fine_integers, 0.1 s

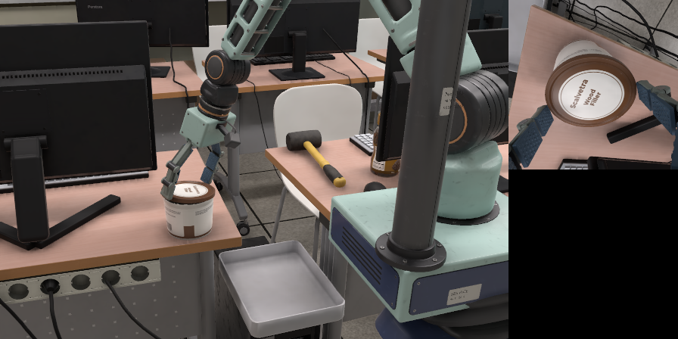R 461 325 827, 19 28 -94, -61 79 11, 115. Camera -605 518 1339, 87 -28 -40, -30 -95 1
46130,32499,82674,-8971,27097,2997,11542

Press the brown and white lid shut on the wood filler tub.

45843,32777,82374,-8313,27220,2385,10592
